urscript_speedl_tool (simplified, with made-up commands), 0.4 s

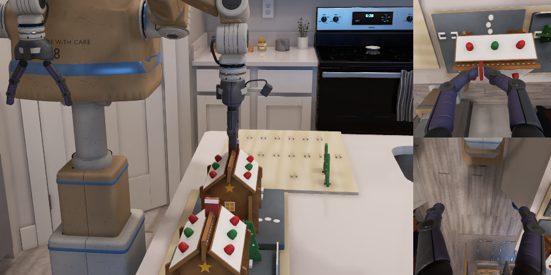R -411 314 1306, 0 100 0, 99 0 -13, 126, tips 0 -74 146, 0 74 147. L 54 396 1203, 1 100 1, -13 2 -99, 2, tips 0 8 146, 0 -10 146. Base. Camera 604, -1 30 95, 100 2 0

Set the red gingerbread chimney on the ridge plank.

right: speedl(in_tool([0.000, 0.000, 0.000, 0.00, 0.00, 0.00]), a=5)
right: rq_move(0)
right: set_thumb([0.000, 0.000, 0.000])
right: set_index([0.000, 0.000, 0.000])
left: speedl(in_tool([0.000, 0.000, 0.000, 0.00, 0.00, 0.00]), a=5)
left: rq_move(240)
left: set_thumb([0.000, 0.028, 0.008])
left: set_index([0.000, -0.038, 0.013])
set_base([0.000, 0.000, 0.000])
